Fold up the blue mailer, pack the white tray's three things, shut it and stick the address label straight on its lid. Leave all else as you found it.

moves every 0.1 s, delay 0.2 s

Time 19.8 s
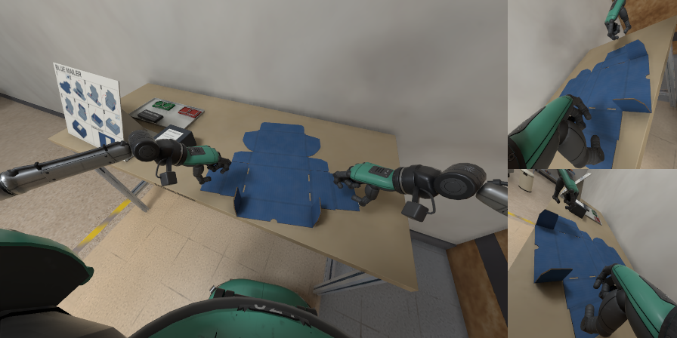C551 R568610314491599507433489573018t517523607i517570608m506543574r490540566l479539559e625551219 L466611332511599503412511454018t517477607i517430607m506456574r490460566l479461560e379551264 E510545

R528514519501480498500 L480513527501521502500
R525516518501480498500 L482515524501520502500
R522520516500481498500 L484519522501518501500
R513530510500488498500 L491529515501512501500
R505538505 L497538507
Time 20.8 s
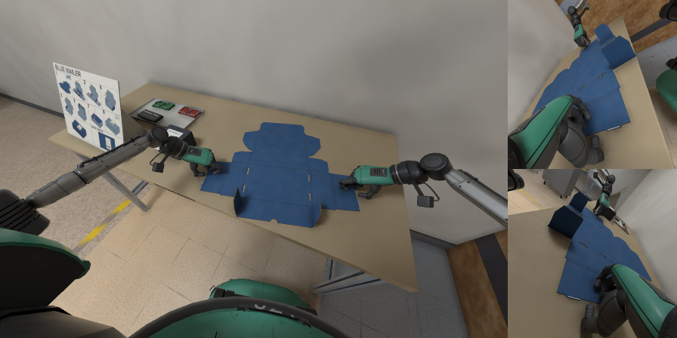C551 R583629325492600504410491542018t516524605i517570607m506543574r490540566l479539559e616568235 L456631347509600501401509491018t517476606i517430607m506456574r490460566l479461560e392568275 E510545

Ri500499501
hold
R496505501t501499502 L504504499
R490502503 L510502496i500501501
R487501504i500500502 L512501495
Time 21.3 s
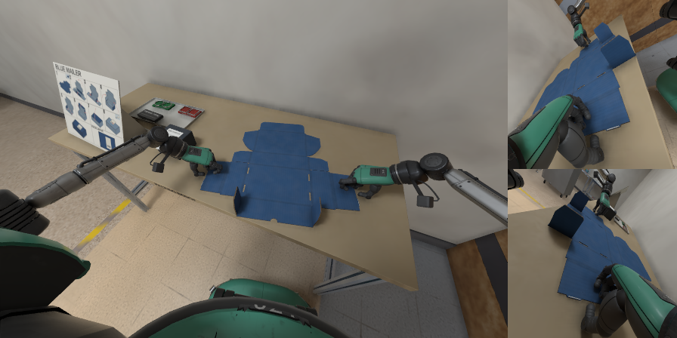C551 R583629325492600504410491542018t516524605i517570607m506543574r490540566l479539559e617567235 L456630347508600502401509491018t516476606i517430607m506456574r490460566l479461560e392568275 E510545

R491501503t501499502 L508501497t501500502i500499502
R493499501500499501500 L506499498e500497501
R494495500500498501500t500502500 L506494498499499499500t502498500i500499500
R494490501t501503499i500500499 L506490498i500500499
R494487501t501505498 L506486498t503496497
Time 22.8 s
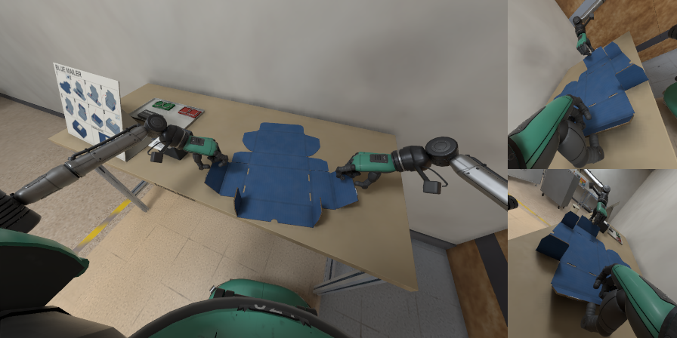C551 R576617326484599505409483539013t518529603i517570608m506543574r490540566l479539559e617565235 L462618344517599500402517492014t518472604i517430608m506456574r490460566l479461560e390565274 E510545

R514523496t499494504 L485522501501501500500t499505502
R508528498 L491528501
R504525499t499496501 L496525501t499504501
R502513500 L499514500
R501503500
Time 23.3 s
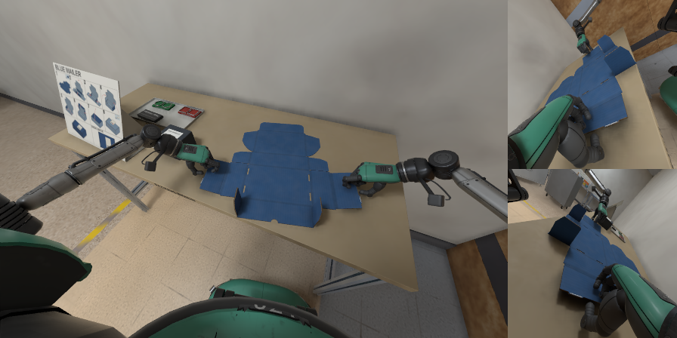C551 R583628324484598506409482537017t518525606i517570608m506543574r490540566l479539559e616569234 L455629345518598501402518494017t518475606i517430608m506456574r490460566l479461560e391568272 E510545

hold
Rt499499501
R498500500 L502500500
R491499501 L509499499
R482497503 L518496498500500499500e501499504
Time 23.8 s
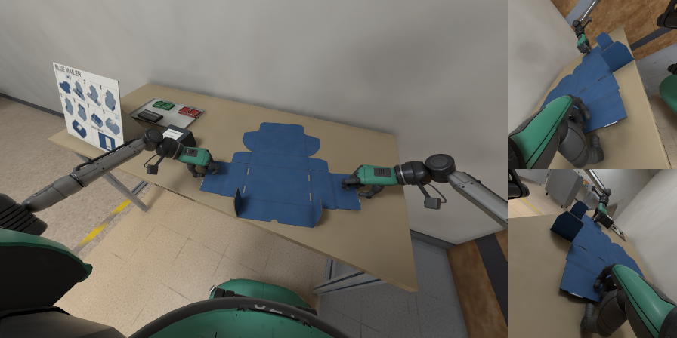C551 R583628324484598507409483537018t517524607i517570608m506543574r490540566l479539559e615569234 L455630345517599501402517494018t517476606i517430607m506456574r490460566l479461560e391568272 E510545

R479489504501500501500e501498503 L521489497500500498500e501498504
R480482504501500502500e502495502 L520481498
R484475504500500500500e503492503 L517476498501500500500
R485475502499500498500t501500499e503492504 L515474497500500503500
R486474502498500495500 L514475497500500506500
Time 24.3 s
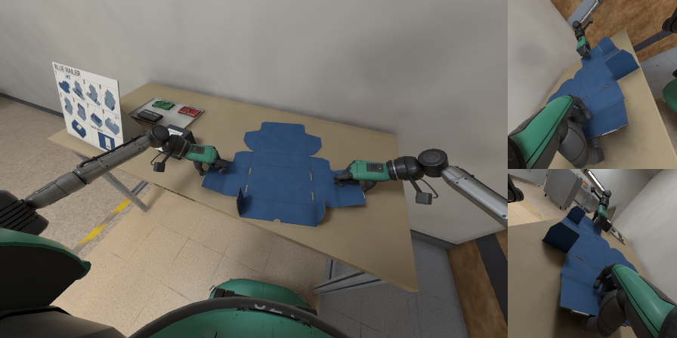C551 R574622326483598507409482537018t516523607i517570608m506543574r490540566l479539559e616568235 L464623344519598501402519494018t517476606i517430608m506456574r490460566l479461560e391567274 E510545

R485476502497500493500t501501499 L515475498499500507500
R482477503497500493500 L517478497499500508500
R480478504497500493500 L519479497499500508500
R479479504497500493500 L521480496500500508500
R479482503498500493500t500501500 L521482496500500507500
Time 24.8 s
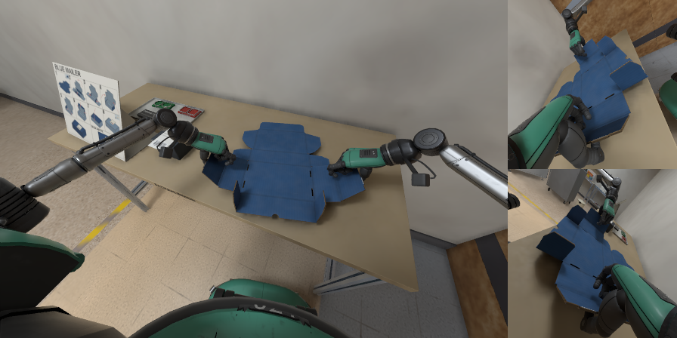C551 R567611327494600502408493538019t517523606i517570608m506543574r490540566l479539559e616564240 L472612343507600500400507494019t517477607i517430608m506456574r490460566l479461560e393564279 E510545

R486488502 L514488498
R495495500t499498500i499503500 L505496499t499502500i499497500
R507502499502501505500t499497500i500504500 L493502501500499495500t499504500i499496500
R516504498504502511500t499498499i500502500 L484504503501498489500t499503500i500498500
R522502498504503512500t498495500i500504500 L479502504501497487500t498505500i499496500
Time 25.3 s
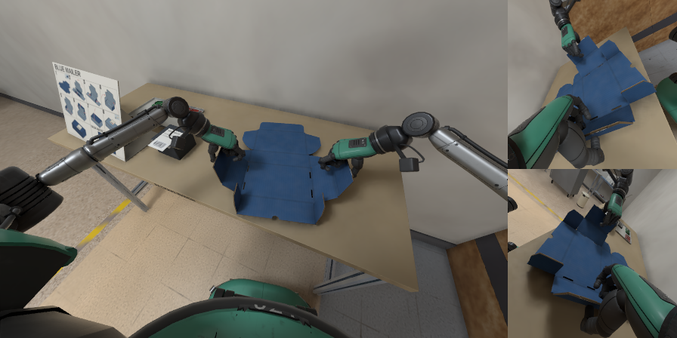C551 R562606328498600502408497538022t516521607i517573608m506543574r490540566l479539559e615563243 L476607342503600500400503494022t516479607i517427608m506456574r490460566l479461560e395563281 E510545

R522497498504502510500t499496500i499502500 L479496505501498489500t500504500i500497500
R521489498t499494500i499504500 L480488505t498505500i499496500
R520482497t500497500 L480482504t500503500
R520477498t500498501i499503501 L480478503t500502501i499497501
R519479497500500500500 L481479503500500500500
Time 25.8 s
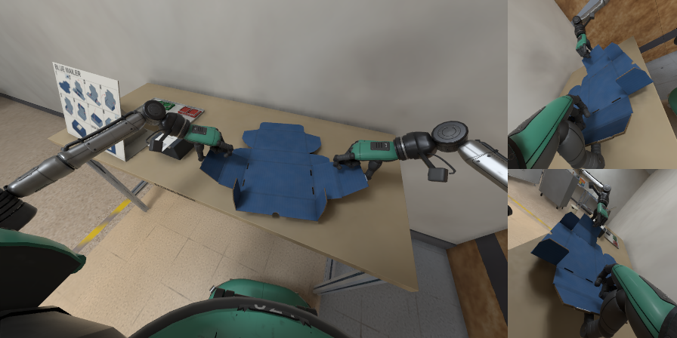C551 R572603327484599507410483540030t515515607i516577608m506543574r490540566l479539559e619562236 L467604345517599502402517491031t514485607i516423608m506456574r490460566l479461560e389561275 E510545

R513486498 L488486502i500499501
Lt501500500
L500499500
Lt500499500
hold
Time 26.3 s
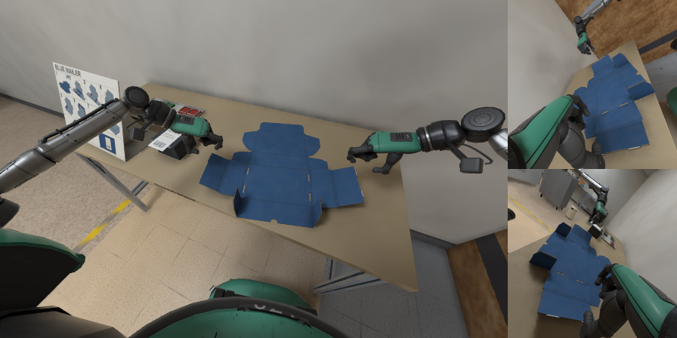C551 R577597326484599507410483540032t515514608i516579609m506543574r490540566l479539559e620559235 L462598346517599502402517491033t516486608i516421609m506456574r490460566l479461560e387558274 E510545

R497499511t500502500i500499500 L505500509t500498500i500501500
R494500530t501506499i501495499m500500499r500501498l500500499 L514500527t500495499i500505499m500500499r500500499l500500499e521509523
R490500547t501505499i501496499m500501500r500501500l500500501 L523500542t501496499m501500500r499500500l500501500e534511535
R489501554t501505500i501495499m500500499r500500499l500500499 L526500548500499500500t501495499i501505498m500500499r500500499l500500499
R489500554t500501499m500500501r500500501l500500501e470498551 L527500547t501498499i501503499m500500501r500500501l500500501
